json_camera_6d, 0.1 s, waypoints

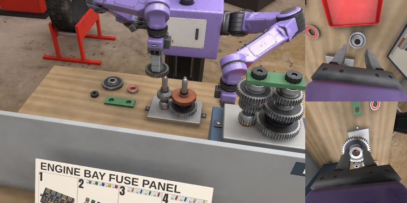R 17 -133 1094, 1 75 66, 20 -65 74, 38. L 264 42 1121, 1 75 66, -21 65 -73, 56. Base. Camera 1662, -1 -75 -66
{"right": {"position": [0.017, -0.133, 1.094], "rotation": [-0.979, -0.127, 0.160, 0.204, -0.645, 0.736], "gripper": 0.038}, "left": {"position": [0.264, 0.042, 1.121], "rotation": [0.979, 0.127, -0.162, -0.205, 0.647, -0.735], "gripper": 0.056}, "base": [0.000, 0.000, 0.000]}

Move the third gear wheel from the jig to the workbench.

{"right": {"position": [-0.025, -0.123, 1.085], "rotation": [-0.980, -0.122, 0.160, 0.200, -0.650, 0.733], "gripper": 0.001}, "left": {"position": [0.248, 0.012, 1.108], "rotation": [0.979, 0.124, -0.161, -0.203, 0.645, -0.737], "gripper": 0.056}, "base": [0.000, 0.000, 0.000]}
